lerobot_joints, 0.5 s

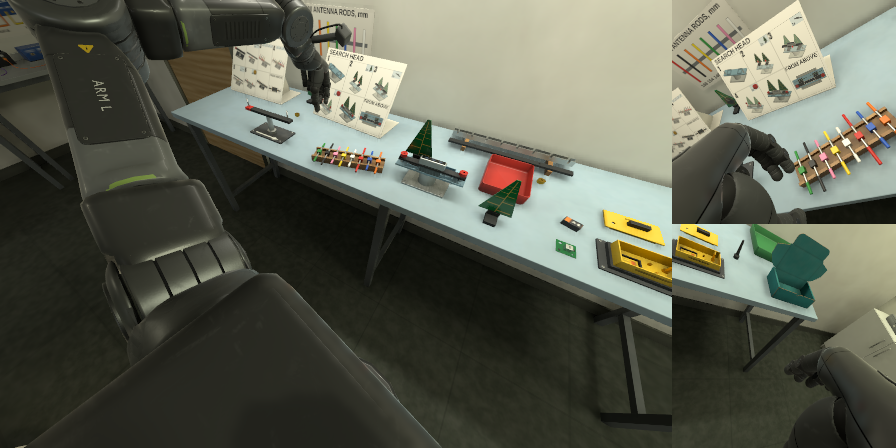R joints 104 113 -75 126 -99 84 -145, 277 -501 284, 1 1 -100, 92 -38 1, 96, tips 15 -12 123, 21 106 124, 4 106 125, -13 107 122, -28 104 102. L joints -20 119 14 85 94 -54 41, 488 556 297, 0 0 -100, -87 -50 0, 35, tips 15 -22 124, 24 -72 125, 6 -72 125, -10 -40 66, -21 -39 60. Torso joints 327. Base. Head 45 50. Camera 49 55 573, 44 45 -78, 70 -71 -1
{"right_j1.pos": 104.3, "right_j2.pos": 112.6, "right_j3.pos": -75.4, "right_j4.pos": 126.3, "right_j5.pos": -99.4, "right_j6.pos": 84.0, "right_j7.pos": -145.3, "right_grip.pos": 100, "right_thumb_x.pos": 14.9, "right_thumb_y.pos": -12.0, "right_thumb_z.pos": 123.1, "right_index_x.pos": 21.1, "right_index_y.pos": 105.6, "right_index_z.pos": 124.2, "right_middle_x.pos": 3.9, "right_middle_y.pos": 106.3, "right_middle_z.pos": 125.3, "right_ring_x.pos": -12.5, "right_ring_y.pos": 106.7, "right_ring_z.pos": 121.6, "right_little_x.pos": -28.2, "right_little_y.pos": 104.4, "right_little_z.pos": 102.2, "left_j1.pos": -19.8, "left_j2.pos": 118.5, "left_j3.pos": 14.4, "left_j4.pos": 84.7, "left_j5.pos": 93.9, "left_j6.pos": -54.1, "left_j7.pos": 40.8, "left_grip.pos": 37, "left_thumb_x.pos": 14.8, "left_thumb_y.pos": -21.8, "left_thumb_z.pos": 124.2, "left_index_x.pos": 23.8, "left_index_y.pos": -72.0, "left_index_z.pos": 125.4, "left_middle_x.pos": 6.0, "left_middle_y.pos": -72.4, "left_middle_z.pos": 125.4, "left_ring_x.pos": -9.6, "left_ring_y.pos": -40.1, "left_ring_z.pos": 66.2, "left_little_x.pos": -21.2, "left_little_y.pos": -39.1, "left_little_z.pos": 59.6, "t1.pos": 327.2, "forward.pos": 0.0, "left.pos": 0.0, "turn_left.pos": 0.0, "pan.pos": 44.7, "tilt.pos": 50.4}

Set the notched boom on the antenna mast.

{"right_j1.pos": 104.4, "right_j2.pos": 113.0, "right_j3.pos": -75.4, "right_j4.pos": 126.4, "right_j5.pos": -99.2, "right_j6.pos": 84.0, "right_j7.pos": -145.5, "right_grip.pos": 100, "right_thumb_x.pos": 14.9, "right_thumb_y.pos": -12.0, "right_thumb_z.pos": 123.1, "right_index_x.pos": 21.1, "right_index_y.pos": 105.6, "right_index_z.pos": 124.3, "right_middle_x.pos": 3.9, "right_middle_y.pos": 106.3, "right_middle_z.pos": 125.3, "right_ring_x.pos": -12.6, "right_ring_y.pos": 106.7, "right_ring_z.pos": 121.6, "right_little_x.pos": -28.2, "right_little_y.pos": 104.3, "right_little_z.pos": 102.2, "left_j1.pos": -19.2, "left_j2.pos": 118.4, "left_j3.pos": 14.2, "left_j4.pos": 85.1, "left_j5.pos": 93.7, "left_j6.pos": -54.3, "left_j7.pos": 41.0, "left_grip.pos": 37, "left_thumb_x.pos": 14.7, "left_thumb_y.pos": -21.6, "left_thumb_z.pos": 124.2, "left_index_x.pos": 23.8, "left_index_y.pos": -72.2, "left_index_z.pos": 125.4, "left_middle_x.pos": 6.8, "left_middle_y.pos": -72.4, "left_middle_z.pos": 125.1, "left_ring_x.pos": -9.7, "left_ring_y.pos": -40.1, "left_ring_z.pos": 66.5, "left_little_x.pos": -21.0, "left_little_y.pos": -39.0, "left_little_z.pos": 59.9, "t1.pos": 327.3, "forward.pos": 149.4, "left.pos": -15.8, "turn_left.pos": -12.7, "pan.pos": 44.7, "tilt.pos": 50.4}
